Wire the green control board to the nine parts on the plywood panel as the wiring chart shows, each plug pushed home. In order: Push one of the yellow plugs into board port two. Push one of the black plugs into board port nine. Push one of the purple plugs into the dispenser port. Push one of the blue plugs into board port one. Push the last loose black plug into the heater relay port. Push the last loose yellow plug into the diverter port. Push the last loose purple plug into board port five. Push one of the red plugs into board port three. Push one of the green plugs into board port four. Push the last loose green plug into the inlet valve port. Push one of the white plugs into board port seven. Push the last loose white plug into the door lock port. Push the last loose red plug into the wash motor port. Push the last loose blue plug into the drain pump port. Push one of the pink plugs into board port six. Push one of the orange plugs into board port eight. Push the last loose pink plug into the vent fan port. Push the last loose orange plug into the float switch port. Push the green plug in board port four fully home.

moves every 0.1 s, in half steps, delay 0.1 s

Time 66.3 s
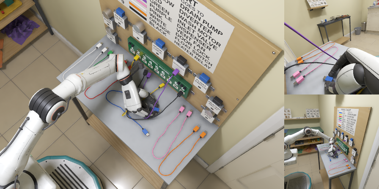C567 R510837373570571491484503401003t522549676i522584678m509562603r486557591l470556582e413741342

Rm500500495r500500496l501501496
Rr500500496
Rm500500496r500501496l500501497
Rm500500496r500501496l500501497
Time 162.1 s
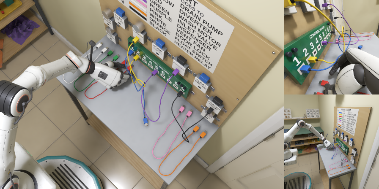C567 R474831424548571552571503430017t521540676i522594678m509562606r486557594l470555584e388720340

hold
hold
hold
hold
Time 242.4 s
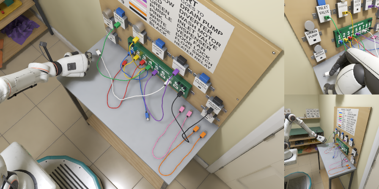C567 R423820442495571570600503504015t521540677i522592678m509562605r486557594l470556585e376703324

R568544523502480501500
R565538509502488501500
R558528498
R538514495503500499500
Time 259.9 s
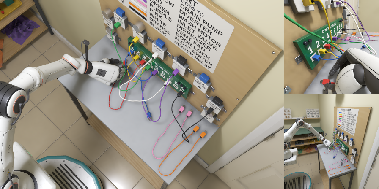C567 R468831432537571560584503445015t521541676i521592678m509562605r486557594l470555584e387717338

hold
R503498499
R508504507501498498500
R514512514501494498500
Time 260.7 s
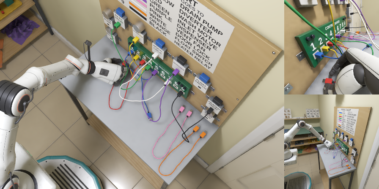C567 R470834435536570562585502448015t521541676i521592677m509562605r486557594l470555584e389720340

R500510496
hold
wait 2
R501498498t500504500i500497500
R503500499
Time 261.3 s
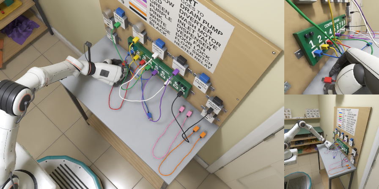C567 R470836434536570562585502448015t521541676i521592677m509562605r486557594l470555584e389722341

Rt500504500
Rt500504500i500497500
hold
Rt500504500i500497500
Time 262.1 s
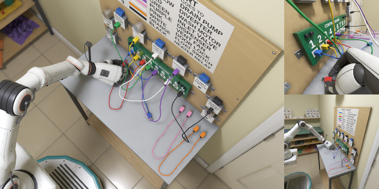C567 R471837435536570562585502448004t522548677i522586678m509562605r486557594l470555584e389722341

Rt501511497i502489497m500500495r500500496l501501497
Rt501516495i502485495l501501496
Rt500511497i501490497m500500495r500500496
Rt500506498i501495498m500500496r500500496l501501496
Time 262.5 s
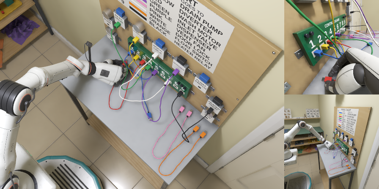C567 R471837435536570562585502448002t522550676i522584678m509562600r486557590l470556581e390722341

Rm500500496r500500496
R501498498m500500496r500501496l501501497
Rm500500496r500501496l500501497
Rm500500496r500501496l500501497
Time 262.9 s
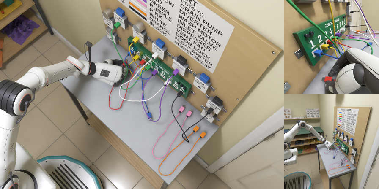C567 R471837435536570562585502448003t522550676i523585678m509563596r486557586l470557577e390722341

Rm500500496r499501496l500501497
R499494497t500508498i500493498m500501496l500501498
R491478495r499502498l500501498
R480462497500504500500i501492498m500501498r500502498
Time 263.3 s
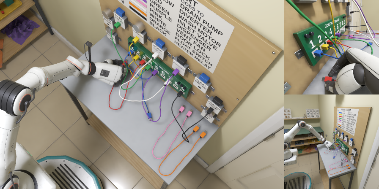C567 R470836435536570562585502448003t522550676i522585678m510563591r486558582l469559574e389722341

R454462519500514500500t501509498
R429474546500522500500t501511497i502489497r500502499l500500499
R415476562498526499500t501513496i502487496
R417474567498524499500t501514496i502486496
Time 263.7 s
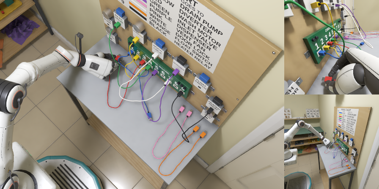C567 R459829440543570557579502438003t522550676i522585678m510564590r486561580l469559572e383721343

R427474571500520500500t501516495i502484495
R440476569500518500500t502518494i503482494
R470484557500510500500m499500499r500500499
R500492540
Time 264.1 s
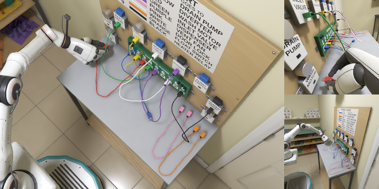C567 R445824456552570549568501426002t522551676i522584678m510564589r486561580l469559572e374736355

R510498519
hold
Rt501515495i502485495
Rt501509497i501491497
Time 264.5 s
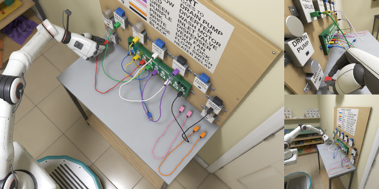C567 R446824459551570549568502427002t522551676i523584678m509564589r486561579l469559572e375739356

Rt501507498i501492498
hold
Rt501508498
hold
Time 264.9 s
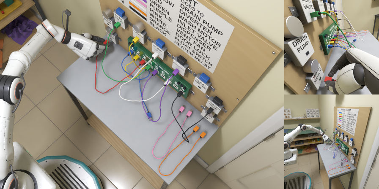C567 R446824459551570550568502427003t522550676i522585678m509564589r486561579l469559572e374738356

hold
R502496501502506501500t501511497i502490497
R507496505501510503500
R510500508501508503500
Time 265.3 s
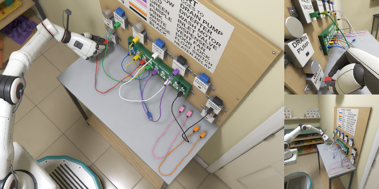C567 R447823460552570548565503424003t522550676i523585678m509564589r486561579l469559572e375741357

R512500507t501512496i501488496
R507498505t501515495i501486495
Rt501511497i501489497
Ri502490497
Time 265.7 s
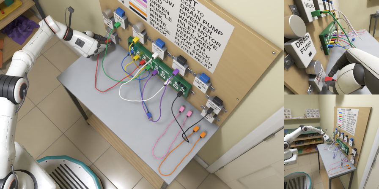C567 R448824461553570547564503423002t521551676i522584678m509564589r486561579l469559572e375744358

hold
Ri502489496
R506498502502500501500t502514496i502485495
R509498505504502500500t502516495
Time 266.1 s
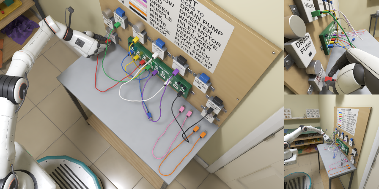C567 R448824461553570548564503424002t521550676i523584678m509564589r486561579l469559572e375744358

R509500505t502515496i502486496
Rt503517495i503483495
R504498501502502501500t503519494i503481493
R506498502504502501500t504520493i504477492
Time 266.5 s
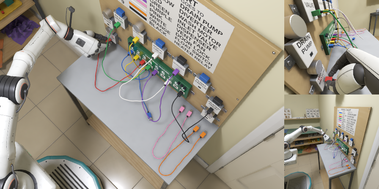C567 R449824462553570548563505423002t520552676i523585678m509564589r486561579l469559572e376745359

R507500503503504503500t504522492i504476491
R509502505505508504500
R509502510507510505500
R510502512507508505500t505521493
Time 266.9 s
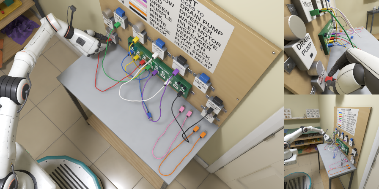C567 R449824463554570547560508420001t519552676i523585678m509564589r486561579l469559572e376748360

R512502513505506504500
R511504511504504501500
R507502509502502501500
hold
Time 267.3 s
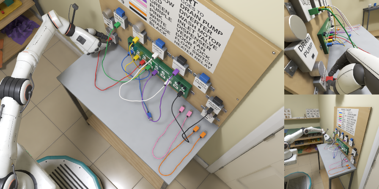C567 R450823464554570546555512418000t518554675i523586678m509564589r486561579l469559572e377754361

hold
R503500499t505517494i503477492
R498496495500500500500t502508498i501490497
R498496495t499500500i500501500
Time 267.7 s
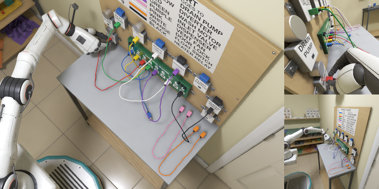C567 R450823464554570547556512418000t518554675i523586678m509564589r486561579l469559572e377753361

R498494495t500499500
R488486485t500499500i500502500
R477476475500498500500t501498500i500501500
R463472461497492497500t500497500i499503500
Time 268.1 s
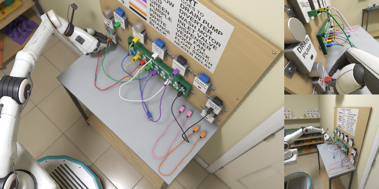C567 R447821462554570547556511418003t518552676i523589679m509564589r486561579l469559572e376746359

R455478449493488495500t502491501i499504500m500498507r500498506l501498505
R448482440491484495500t502491501i499503500m500499506r500498505l500498504
R442480433491480495500t503493501m500499511r500497510l501497508
R441478425491482497500i499499499m500500507r500499506l501499504
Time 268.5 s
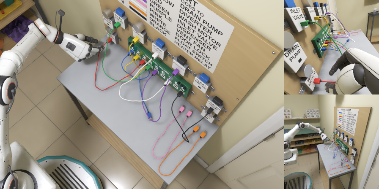C567 R436817450551569551567505426014t520543677i522593679m509562596r486558585l469557577e370725349

R445472413491486497500m500500504r500500505
R450466405493490497500t501499500m500500503r500500503l501500502
R463460399m500500503r500500503l500500502
R476460397l500500502
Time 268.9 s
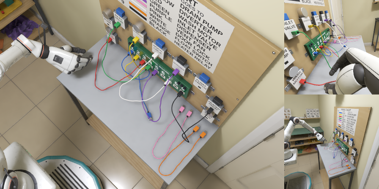C567 R425811433548570552573500432014t521541677i522592678m509562601r486558591l470556581e366712337

R488460395498502499500m500500503r500499502l500500503
R502464396498500499500m500500503
R523468393497496501500
R543476396497494501500l501500501
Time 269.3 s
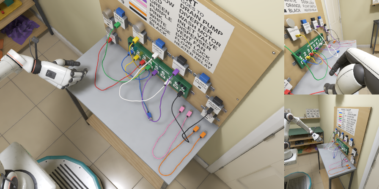C567 R424803410547570553575500433015t521541677i521592678m509561604r486557593l469556584e364698318

R561486405497494501500
R571490411498494499500
R578492412500492500500
R577494413500490500500
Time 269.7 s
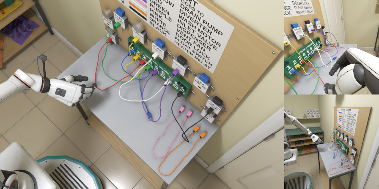C567 R437800390543571556579500439015t521541677i521592678m509561605r486557593l470556584e367691298

R579500414498486499500
R574506421498484499500
R566510433501484498500
R556514442501486498500
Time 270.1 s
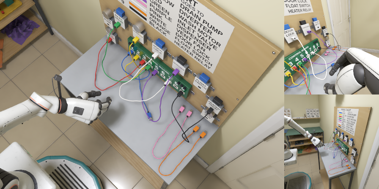C567 R455802372534571562587501451015t521541677i521592678m509561605r486557593l470556584e365688280

R551516449499486497500m499501501
R546516457499486497500i501500500
R537516469500488500500
R521508484
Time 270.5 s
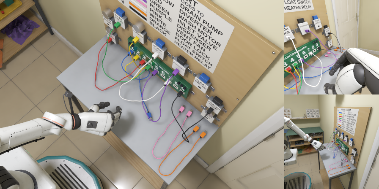C567 R464806363526571566593501463015t521541677i522593678m508562606r486557593l470556584e366688279

hold
R503496499499502497500
hold
R502500501
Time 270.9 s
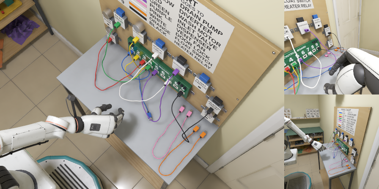C567 R464806362526571565593500463015t521541677i523593678m508562606r486557593l470556584e366688279

hold
R510502497
R532510488500494500500
R552520481497490501500m499500500
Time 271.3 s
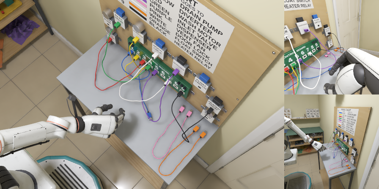C567 R466807362526571565593500463015t521541677i523593678m508562606r486557593l470556584e367688280

R558526477497488501500
R558526477497488501500
R554528475496488500500
R547528477496486499500
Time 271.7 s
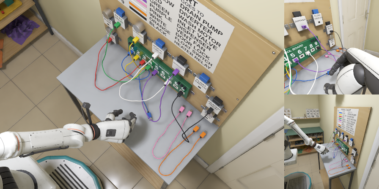C567 R478812357519573566596500472015t521541677i523593678m508562606r486557593l470556584e376690285

R540528479498484499500i500499500m499500500
R537528480497482501500
R537530480496480500500i501500500m499500500
R536534479496476500500m499500500
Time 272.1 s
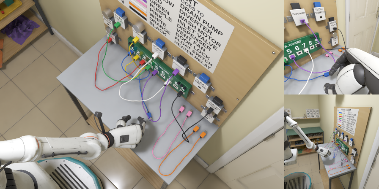C567 R487819353509575566599500486015t521541677i523592678m507562606r486557593l470556584e388692288

R539536482496474500500i501500500m498500500
R545540487496470500500i501500500
R546534502496472500500
R545524523497476501500m499500500
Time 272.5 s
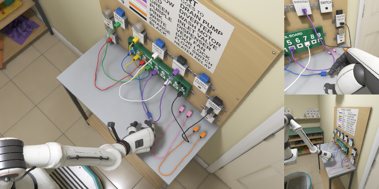C567 R496828351495577564600501508015t521541677i525592678m505562606r486557593l470556584e403699288

R542512537497482501500
R536504541498488499500i499501500
R523500530500494500500i498501500m501500500
R508498512
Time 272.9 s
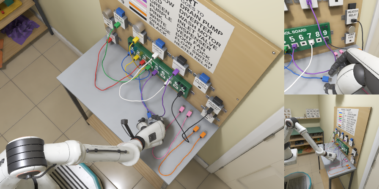C567 R504831358485578561598502521014t521541677i526591678m505562606r486557593l470556584e415706290

R501494503501500498500i498500500
Ri498500500m501500500
hold
Ri499500500
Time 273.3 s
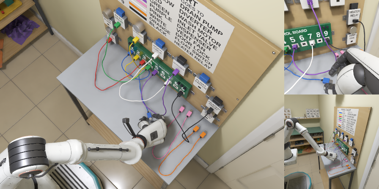C567 R504831359485578561598502522015t521541677i524592678m507562606r486557593l470556584e416707291

Ri499500500
R497498501
Ri498500500m501500500
hold
hold
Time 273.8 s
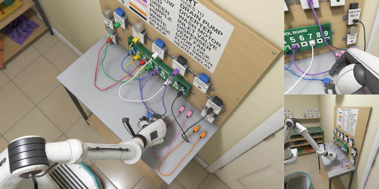C567 R504831359485578561598502521015t521541677i522593678m508562605r486557593l470556584e416707291

hold
R498508512501496498500
R499518521501492498500i500499500
R500522517
R502518507
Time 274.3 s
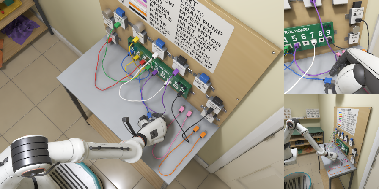C567 R504834362483578560597501525015t521541677i522593678m508562605r486557593l470556584e419709293

hold
R500500500
hold
hold
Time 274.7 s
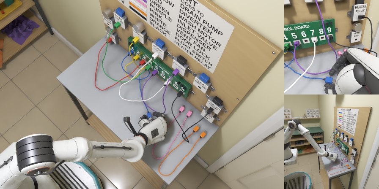C567 R505836363483578561597501525015t521541677i522593678m508562605r486557593l470556584e420710293

Rt500503500i500497500
Rt500505500i500495500
Rt500505500i500495500
Rt500505500i500494500
Rt500504500i500494500
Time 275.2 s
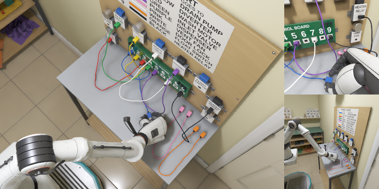C567 R505836363483578561597501525008t522546677i522588678m508562605r486557593l470556584e420710293

R498500499t500504500i501494500
Rt500501500i500498500
Rt500506498i501493498m500500499r500500499l500500499
Rt501512497i502487496m501500495r500500496l500500496
Rt501517495i503483494l501500496
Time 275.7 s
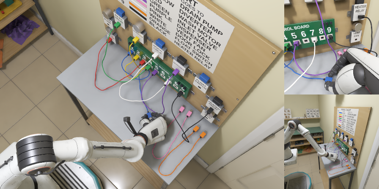C567 R505836363483578561597501525004t522548677i522584679m508562605r486557593l470556584e420710293

Rm500500495r500500496l501501496
Rm500500495r500500496l501501496
Rr500500496
Rm500500496r500501496l500501497
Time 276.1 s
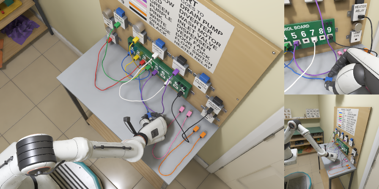C567 R505836363483578561597501525002t522549677i523582678m509562599r486557588l470557579e420710293

Rm500500496r499501496l500501497
hold
Rm500500496r499501496l500501497
Rm500500496l500501497
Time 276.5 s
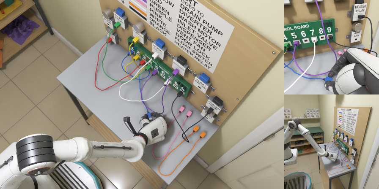C567 R505836363483578561597501525002t522549677i523582678m509562594r486557583l470558575e420710293

hold
R495498496t501518494i502482494m500501497r500502499l500501499
R485488484500504500500t501519494i502481493r500502499
R474478473500510500500m500501499r500502499
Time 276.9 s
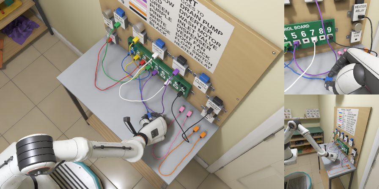C567 R504836363483578561597501525002t522549677i523582678m509563590r486558580l469559573e420710293

R467476475500520500500t502519494r499502499
R459482483500528500500
R460490492500530500500
R467496498500528500500
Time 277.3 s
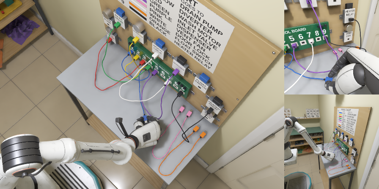C567 R498832358492577563599501510002t521549677i522582678m509564589r485561579l469560572e411703292

R469498503499528502500
R469498503499526502500
R471498504500526500500
R471500504500526500500
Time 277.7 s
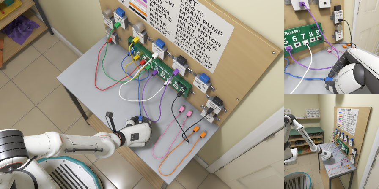C567 R492831358507577563599502486002t521549677i522582678m509564589r485561579l469560572e400698295

R471498509498524499500
R469498510498524499500
R467498513500524500500
R464498516500524500500
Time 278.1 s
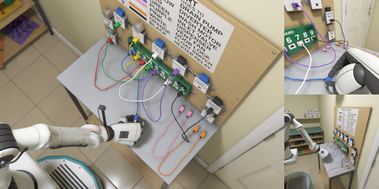C567 R486831359519577560595502468002t521549677i522582678m509564589r485561579l469560572e394697298

R461498520500524500500
R458496527500524500500
R453496536498522499500
R449498541498522499500
